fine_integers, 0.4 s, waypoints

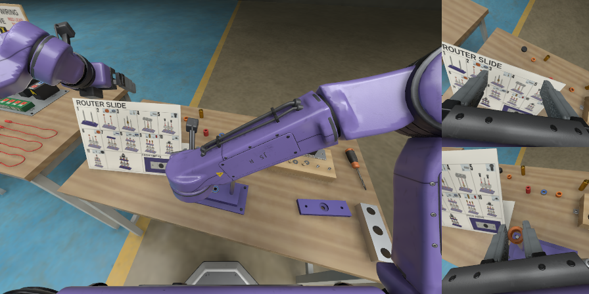R 439 86 238, 75 16 -64, 21 -98 1, 27. L 573 311 371, 71 5 -71, 7 -100 0, 94. Base. Head 0 50. Camera 127 0 636, 64 0 -77, 0 -100 0
43910,8599,23836,-27552,-2980,-12882,2729,57335,31074,37107,-28760,-1004,-11949,9400,0,0,0,-10,8720

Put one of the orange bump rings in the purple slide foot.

43815,8420,11366,-27552,-2979,-12884,2139,57340,31048,37109,-28758,-1003,-11947,9400,1,1,-2,-13,8720
